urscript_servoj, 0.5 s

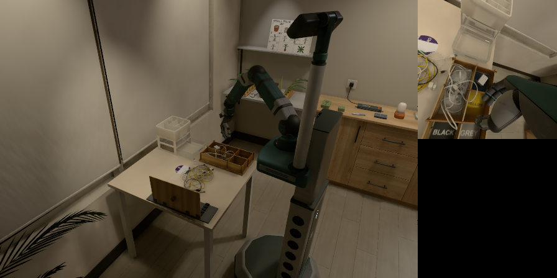R joints 25 51 91 31 0, 543 -208 187, -47 21 -86, 78 -36 -51, 33, tips 15 23 124, 24 71 126, 6 70 125. Torso joints 757. Base. Camera -329 1239 1151, 50 -70 -51, -82 -58 0
servoj([0.4346, 0.8964, 1.5894, 0.5492, -0.0064])
rq_move(168)
set_thumb([0.015, 0.023, 0.124])
set_index([0.024, 0.071, 0.126])
set_middle([0.006, 0.070, 0.125])
set_torso([0.757])
set_base([0.000, 0.000, 0.0000])

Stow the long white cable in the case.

servoj([0.4671, 0.9632, 1.4949, 0.6393, 0.5294])
rq_move(195)
set_thumb([0.015, 0.029, 0.124])
set_index([0.024, 0.065, 0.125])
set_middle([0.006, 0.066, 0.125])
set_base([0.000, 0.000, -0.0002])
